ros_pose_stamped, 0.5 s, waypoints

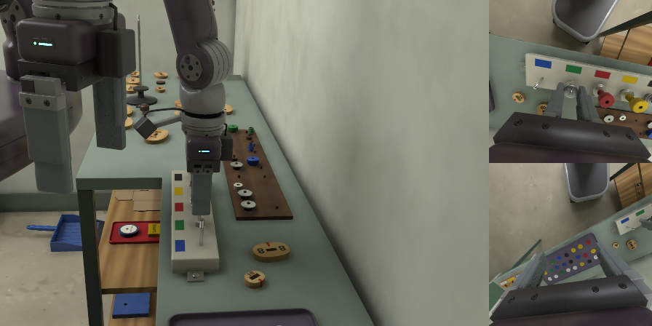R 353 -216 264, 0 0 -100, 0 100 0, 94. L 377 87 68, -1 0 -100, -33 94 0, 27. Base. Camera 572 -602 442, -17 91 -39, 98 20 5
right_pose: {position: {x: 0.3531, y: -0.2159, z: 0.2641}, orientation: {x: 0.000, y: -1.000, z: 0.000, w: 0.001}}
right_gripper: {position: 0.0940}
left_pose: {position: {x: 0.3773, y: 0.0868, z: 0.0683}, orientation: {x: 0.168, y: -0.986, z: -0.001, w: 0.004}}
left_gripper: {position: 0.0266}
base: {forward: 0.0000, left: 0.0000, turn_left: 0.000}

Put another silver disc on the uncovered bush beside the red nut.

right_pose: {position: {x: 0.3530, y: -0.2161, z: 0.2641}, orientation: {x: 0.000, y: -1.000, z: 0.000, w: 0.001}}
left_pose: {position: {x: 0.3771, y: 0.0866, z: 0.0580}, orientation: {x: 0.168, y: -0.986, z: -0.001, w: 0.004}}
left_gripper: {position: 0.0227}
base: {forward: -0.0002, left: 0.0000, turn_left: 0.000}
